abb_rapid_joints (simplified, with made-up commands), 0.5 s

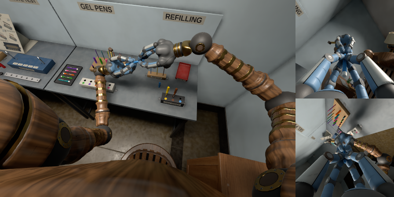R joints 40 65 -82 122 86 -50 -106, 558 145 324, 2 87 -49, -100 1 -1, 5, tips 0 -12 179, 12 0 179, 0 13 179, -13 0 178. L joints 31 10 -9 95 127 -102 116, 559 203 292, -2 -87 49, 3 49 87, 7, tips 0 13 179, 13 0 179, 0 -14 178, -13 0 179. Torso joints 366. Camera 100 14 772, 47 10 -88, 22 -98 0
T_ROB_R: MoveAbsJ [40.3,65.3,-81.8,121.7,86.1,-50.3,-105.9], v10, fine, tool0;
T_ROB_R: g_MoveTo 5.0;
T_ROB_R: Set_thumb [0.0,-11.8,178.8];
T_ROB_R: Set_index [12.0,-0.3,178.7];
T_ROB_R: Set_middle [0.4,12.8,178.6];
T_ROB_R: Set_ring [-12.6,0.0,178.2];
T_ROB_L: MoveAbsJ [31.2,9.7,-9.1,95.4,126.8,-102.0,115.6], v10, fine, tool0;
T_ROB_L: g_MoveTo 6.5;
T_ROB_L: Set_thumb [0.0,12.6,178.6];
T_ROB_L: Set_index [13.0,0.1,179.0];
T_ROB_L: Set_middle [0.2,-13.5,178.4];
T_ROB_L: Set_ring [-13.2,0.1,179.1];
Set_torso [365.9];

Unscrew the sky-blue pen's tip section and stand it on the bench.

T_ROB_R: MoveAbsJ [40.8,66.5,-82.5,122.0,86.7,-49.3,-145.1], v10, fine, tool0;
T_ROB_R: g_MoveTo 0.0;
T_ROB_R: Set_thumb [0.0,-4.6,174.9];
T_ROB_R: Set_index [0.6,0.2,172.4];
T_ROB_R: Set_middle [0.3,2.2,172.7];
T_ROB_R: Set_ring [-3.4,-0.3,173.2];
T_ROB_L: MoveAbsJ [32.8,9.7,-11.0,95.3,127.1,-101.6,154.9], v20, fine, tool0;
T_ROB_L: g_MoveTo 0.0;
T_ROB_L: Set_thumb [-1.0,6.5,175.3];
T_ROB_L: Set_index [0.9,-1.3,172.1];
T_ROB_L: Set_middle [0.2,-3.5,172.4];
T_ROB_L: Set_ring [0.5,0.3,171.4];
